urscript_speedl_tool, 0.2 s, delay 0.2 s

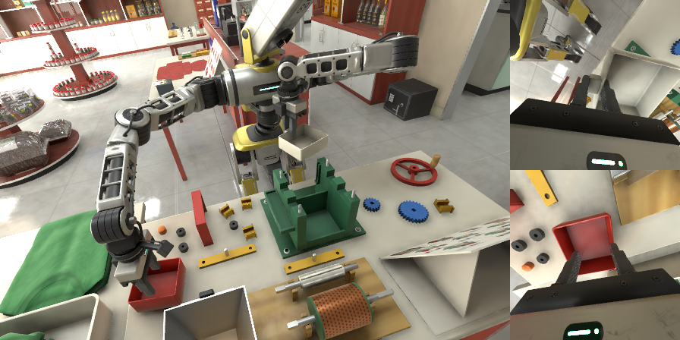R -320 570 309, 0 100 0, 11 0 -99, 55. L 70 447 739, 0 100 0, 59 0 -81, 22. Base. Camera 661, -7 63 77, 99 11 0

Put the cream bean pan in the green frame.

speedl(in_tool([0.000, 0.000, 0.000, 0.00, 0.00, 0.00]), a=5) # right
rq_move(128) # right
speedl(in_tool([-0.029, -0.040, 0.178, 0.00, 0.01, 0.49]), a=5) # left
rq_move(255) # left
set_base([0.000, 0.000, 0.00])
